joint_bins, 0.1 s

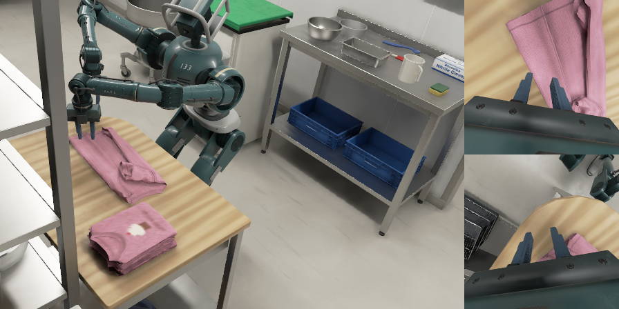R joints 125 41 -120 115 109 -70 15, 413 -153 874, 7 5 -100, -77 64 -2, 34. L joints 105 7 -105 60 110 -91 -78, 544 36 880, -5 4 -100, -77 63 6, 34. Torso joints 246. Base. Camera 1252 1334 1892, -62 -53 -58, -71 69 14

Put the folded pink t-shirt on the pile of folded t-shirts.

129 124 128 131 126 132 150 78 127 125 130 126 125 128 115 79 128 128 128 128
